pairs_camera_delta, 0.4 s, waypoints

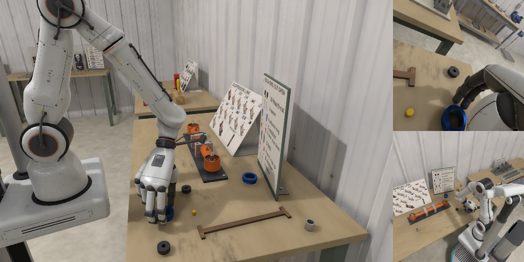R -98 248 775, 2 93 38, -30 36 -88, 60, tips 22 27 176, 33 109 178, 9 108 178, -14 57 92, -30 55 83. Base. Camera 549, -3 -92 -38

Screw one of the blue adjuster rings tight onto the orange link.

position x=+0 y=+1 z=+1 rotation rx=+0.1 ry=+0.0 rz=-0.2 grip=+6 thumb thumb_x=+0 thumb_y=-4 thumb_z=+0 index index_x=+0 index_y=+1 index_z=+0 middle middle_x=+0 middle_y=+2 middle_z=+1 ring ring_x=+0 ring_y=+0 ring_z=+1 little little_x=+0 little_y=+0 little_z=+1 | base forward=+0 left=+0 turn_left=+0.0
